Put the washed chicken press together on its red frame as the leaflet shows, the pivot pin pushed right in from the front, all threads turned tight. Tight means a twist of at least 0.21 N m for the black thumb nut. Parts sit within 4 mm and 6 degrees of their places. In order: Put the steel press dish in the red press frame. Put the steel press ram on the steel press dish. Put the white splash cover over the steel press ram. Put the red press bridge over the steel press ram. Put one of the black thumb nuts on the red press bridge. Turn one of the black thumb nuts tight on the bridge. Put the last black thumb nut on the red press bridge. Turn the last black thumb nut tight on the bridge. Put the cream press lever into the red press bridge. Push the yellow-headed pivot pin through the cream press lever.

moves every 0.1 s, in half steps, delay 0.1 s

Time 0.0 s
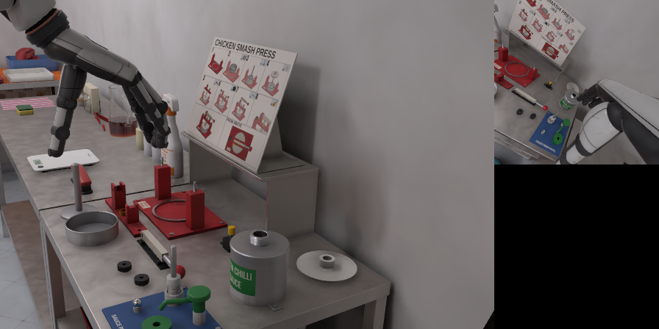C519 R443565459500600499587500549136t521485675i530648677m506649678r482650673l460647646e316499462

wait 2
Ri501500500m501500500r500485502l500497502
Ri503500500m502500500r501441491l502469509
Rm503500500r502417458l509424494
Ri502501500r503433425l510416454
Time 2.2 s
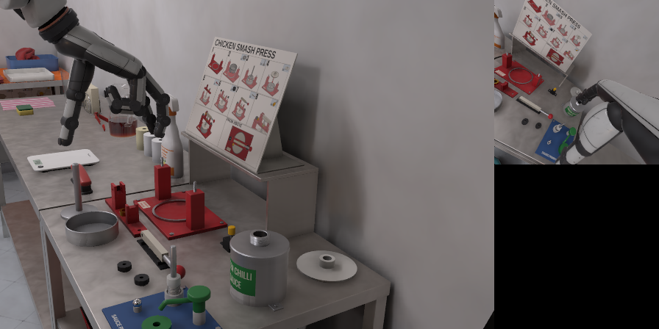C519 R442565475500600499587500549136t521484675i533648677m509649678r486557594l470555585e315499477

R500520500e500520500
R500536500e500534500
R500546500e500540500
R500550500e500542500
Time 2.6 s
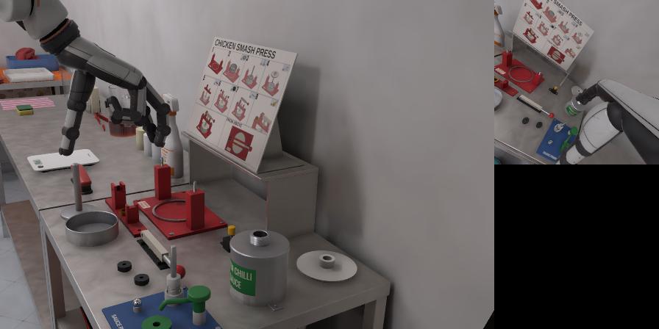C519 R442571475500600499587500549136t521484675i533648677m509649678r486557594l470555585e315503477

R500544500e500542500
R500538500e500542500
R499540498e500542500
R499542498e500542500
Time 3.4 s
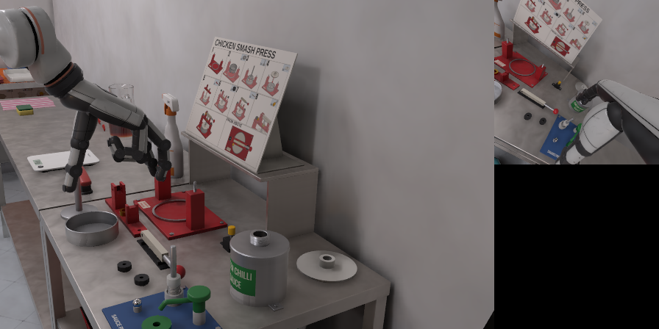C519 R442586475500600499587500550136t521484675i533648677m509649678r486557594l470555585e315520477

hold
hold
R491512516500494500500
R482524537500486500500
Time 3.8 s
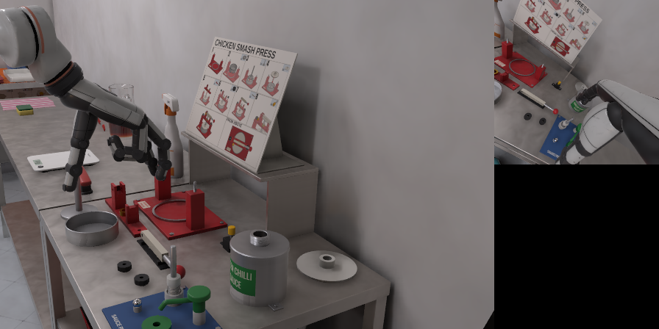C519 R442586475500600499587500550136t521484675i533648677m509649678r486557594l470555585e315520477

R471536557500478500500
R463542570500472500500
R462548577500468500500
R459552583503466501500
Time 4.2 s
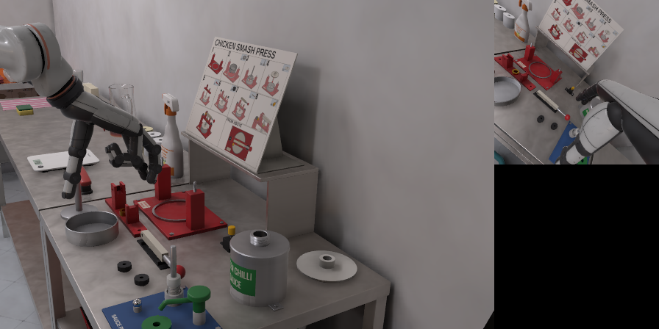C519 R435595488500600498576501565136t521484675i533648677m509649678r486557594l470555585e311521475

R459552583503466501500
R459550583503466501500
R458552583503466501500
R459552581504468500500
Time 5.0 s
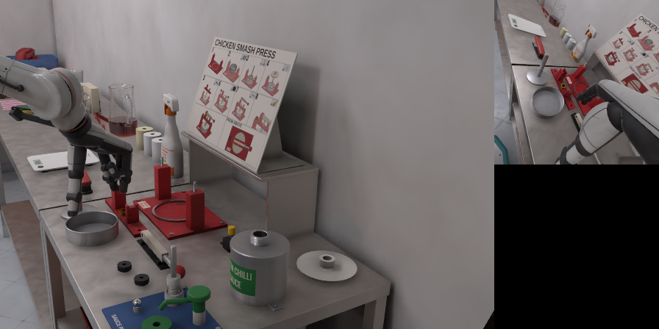C519 R417618524500600497534503594136t521484675i533648677m509649678r486557594l470555585e316520467

R459556576504468500500
R461556571504470500500
R465552563504472500500
R472542550504478500500
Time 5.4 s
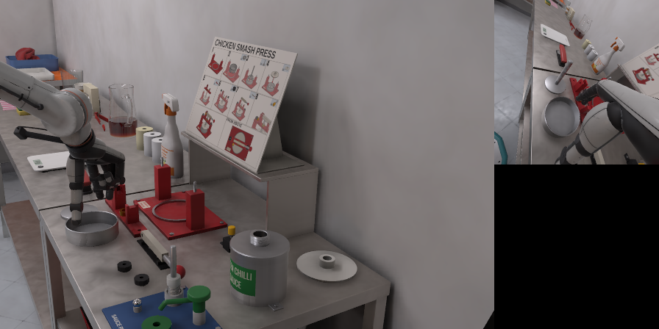C519 R409631541500600497510503599136t521484675i533648677m509649678r486557594l470555585e327518467

R480532536504486500500
R487522522504490500500
R494510511
R497502503
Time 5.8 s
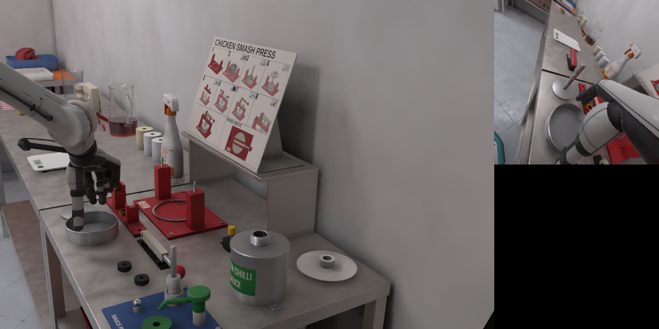C519 R405638548500600498499502600136t521484675i533648677m509649678r486557594l470555585e335517471

R498500501
hold
hold
hold
hold
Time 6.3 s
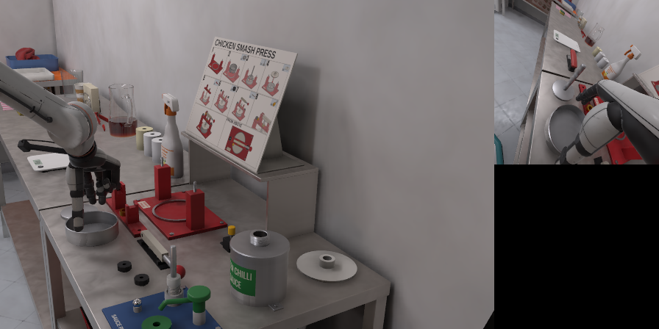C519 R405638549500600499499501600136t521484675i533648677m509649678r486557594l470555585e336517471

hold
hold
R501498497
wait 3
R506512498
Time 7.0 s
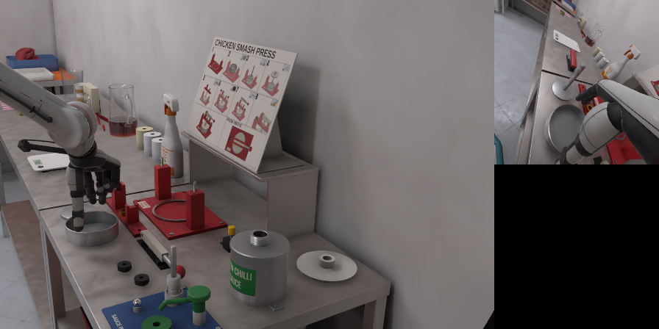C519 R405638549500600499499501600136t521484675i533648677m509649678r486557594l470555585e336517471

R510524498
R508530499
R502528499502500499500
R499524498
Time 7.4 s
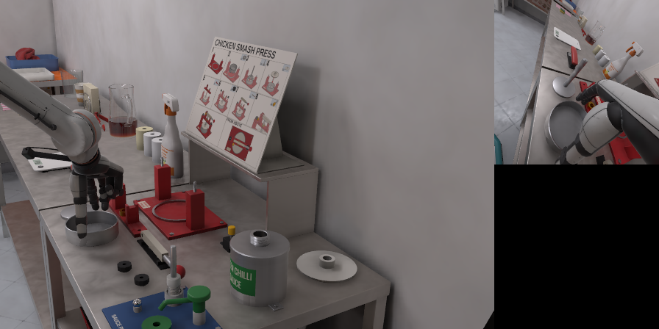C519 R406643549500600499499501600136t521484675i533648677m509649678r486557594l470555585e339518473

R499518498
R499508498
hold
hold
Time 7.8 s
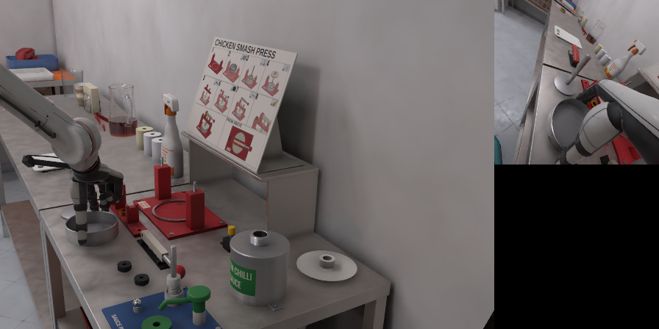C519 R406646549500600500499500600136t521484675i533648677m509649678r486557594l470555585e342518475

Rt500503501i501497501m500497500
Rt500505501i501495501m500495500
Ri500495500m500495500
R499500498t500505500i500503499m500495500
Rt500502500m500495500
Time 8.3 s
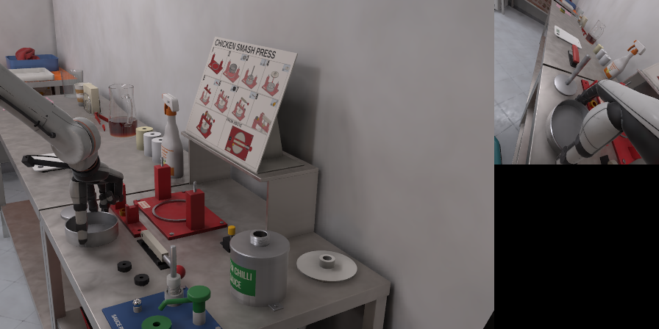C519 R406646549500600500499500600134t521488676i534641679m509645678r486557594l470555585e342518475

Rt500501501m500495500
Rm500495500
Rm500495500
Rt500501500m500499500
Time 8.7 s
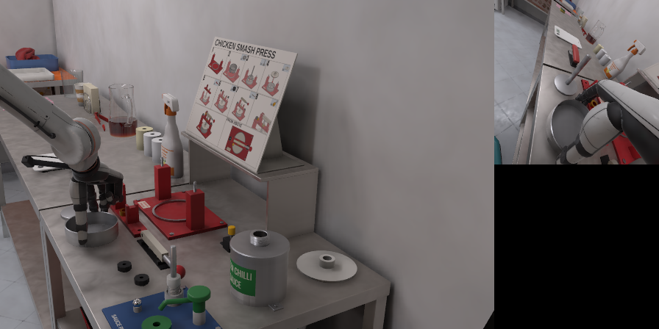C519 R406646548500600500499500600132t521488676i534645678m509638678r486557594l470555585e342518475

Rt500512503i500497501m500495500r500501498l500500498
Rt500524504i499491502m500489500r500500496l500500496
Rt501533505i499487503m500484500r500500496l501500496
Rm500483500r500500496l501501496
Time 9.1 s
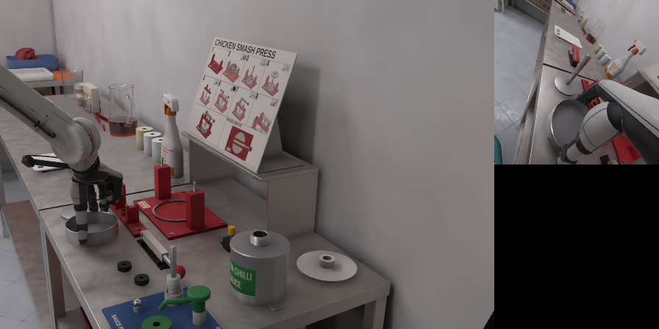C519 R406646548500600500499500600126t521492677i533641679m509638678r486557591l470556582e342518475

Rt500530503i499489502m500482499r500500496l501501496
Rr500501496
Rr500501496l501501497
Rr500501496l500501497
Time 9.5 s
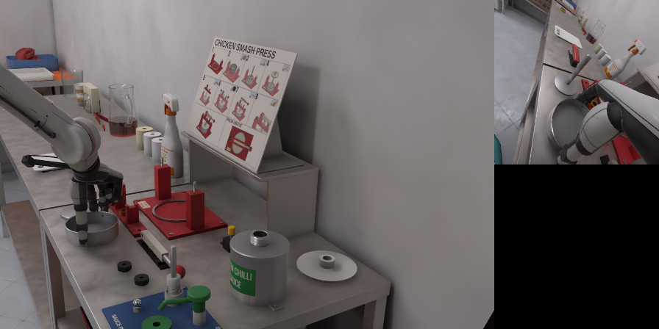C519 R406646548501600500499500600124t522493678i533640679m508638678r486557586l470557578e342518475

R500496500
R500482500r500501497l500501497
R502462499
R504436499t499528504i500490503m500481500r499502498l500501498
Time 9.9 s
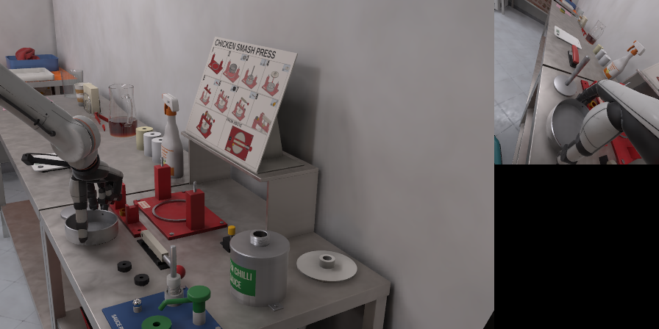C519 R406644549500600500499500600124t522494678i533640679m508638678r486558582l469558574e341518474

R508418499500502500500
R521406505500506500500
R535408512499510503500t499529503r500502499
R554422524499516503500
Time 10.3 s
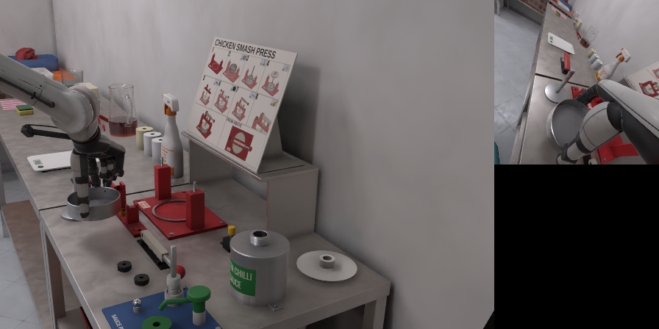C519 R409626549501600501502499600126t521493678i534641679m508638678r486560580l469559573e333518470

R570440537500518500500
R580466546500518500500
R586484554500520500500
R585504557500522500500
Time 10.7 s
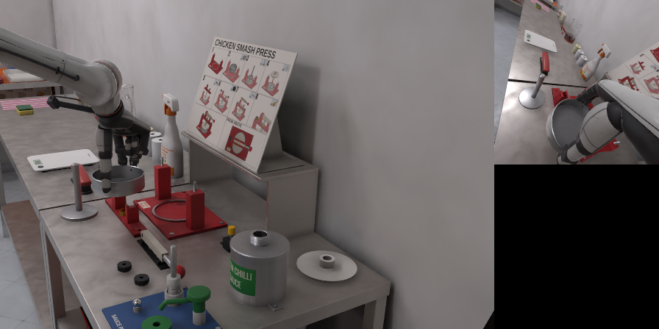C519 R425616558499600500516501599125t521493678i534642679m508638678r486561580l469559573e339517473

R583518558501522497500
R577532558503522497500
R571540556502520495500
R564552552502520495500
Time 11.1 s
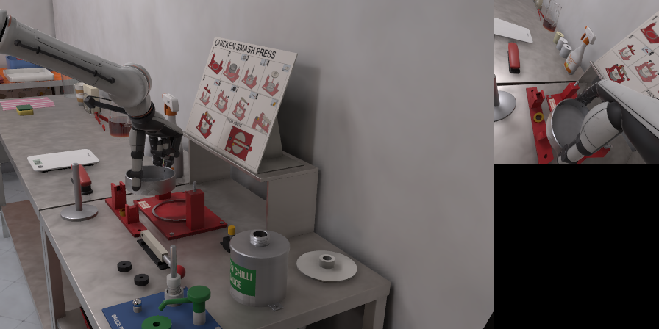C519 R443621570498600499532502595125t521494678i534642679m508638678r486561580l469559573e355520484

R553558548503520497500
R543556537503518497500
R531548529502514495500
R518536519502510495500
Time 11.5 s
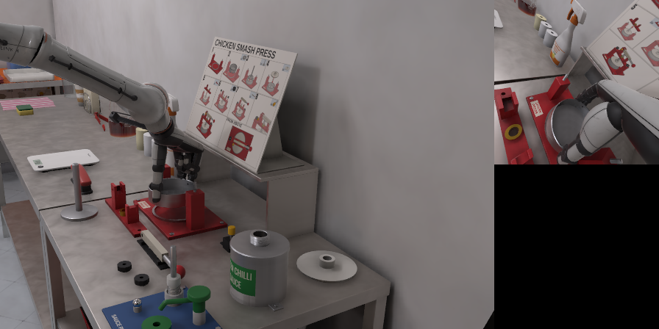C519 R454634580498600499545502590125t521494678i534642679m508638678r486561580l469559573e367526493

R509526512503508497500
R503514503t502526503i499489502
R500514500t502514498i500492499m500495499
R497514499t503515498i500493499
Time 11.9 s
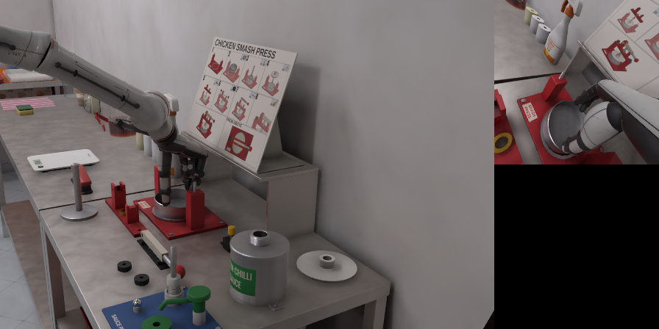C519 R457637582500600501549500587090t520514680i533631682m508619678r486561580l469559573e370527496

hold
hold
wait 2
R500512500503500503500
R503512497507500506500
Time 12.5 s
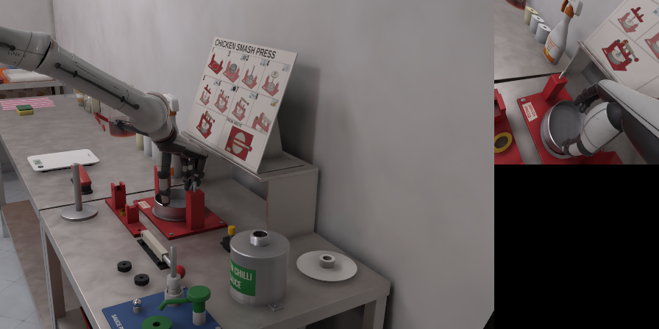C519 R457637582500600501549499587088t520513679i533629680m508617677r486561580l469559573e370527496

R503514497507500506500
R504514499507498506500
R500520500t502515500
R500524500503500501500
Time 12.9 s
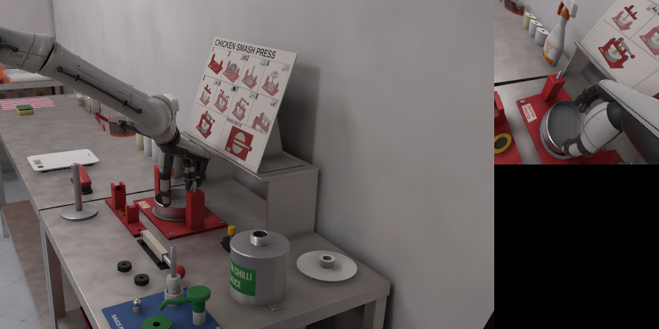C519 R457637582496600505549498587089t521513679i533629680m508617677r486561580l469559573e372528496

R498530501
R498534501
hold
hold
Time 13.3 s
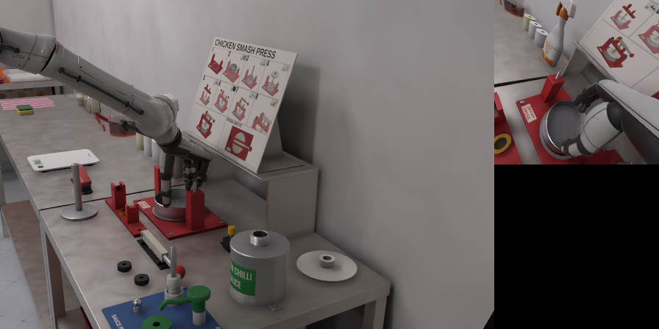C519 R458638582495600505549498587089t521513679i534628680m508617677r486561580l469559573e373528496

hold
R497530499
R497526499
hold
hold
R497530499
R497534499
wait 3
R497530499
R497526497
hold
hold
